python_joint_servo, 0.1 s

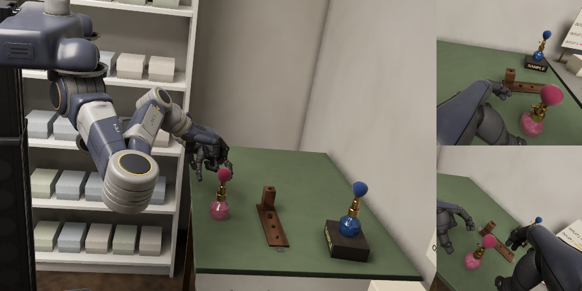R joints 68 74 -93 138 31 -78 69, 415 -173 210, 24 5 -97, 97 4 25, 57, tips 15 10 124, 24 83 126, 6 82 125, -10 41 63, -22 40 56. L joints 16 12 -43 102 21 -54 46, 484 -56 101, 4 -73 -69, -100 -5 0, 82, tips 15 2 124, 24 -95 126, 7 -95 125, -10 -41 62, -22 -40 57. Torso joints 588. Base. Camera 92 -1174 697, 31 87 -38, 95 -28 11
right.servo_j([1.185, 1.290, -1.623, 2.416, 0.532, -1.353, 1.205])
right.gripper.move(0.057)
right.move_thumb(0.015, 0.010, 0.124)
right.move_index(0.024, 0.083, 0.126)
right.move_middle(0.006, 0.082, 0.125)
right.move_ring(-0.010, 0.041, 0.063)
right.move_little(-0.022, 0.040, 0.056)
left.servo_j([0.287, 0.205, -0.755, 1.773, 0.366, -0.946, 0.807])
left.gripper.move(0.082)
left.move_thumb(0.015, 0.002, 0.124)
left.move_index(0.024, -0.095, 0.126)
left.move_middle(0.007, -0.095, 0.125)
left.move_ring(-0.010, -0.041, 0.062)
left.move_little(-0.022, -0.040, 0.057)
torso.move(0.588)
base.move(0.000, 0.000, 0.000)

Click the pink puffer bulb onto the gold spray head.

right.servo_j([1.337, 1.271, -1.699, 2.512, 0.451, -1.288, 1.197])
right.gripper.move(0.058)
right.move_ring(-0.010, 0.041, 0.065)
right.move_little(-0.021, 0.040, 0.058)
left.servo_j([0.274, 0.275, -0.755, 1.828, 0.318, -1.093, 0.852])
left.move_ring(-0.010, -0.041, 0.064)
left.move_little(-0.022, -0.040, 0.058)
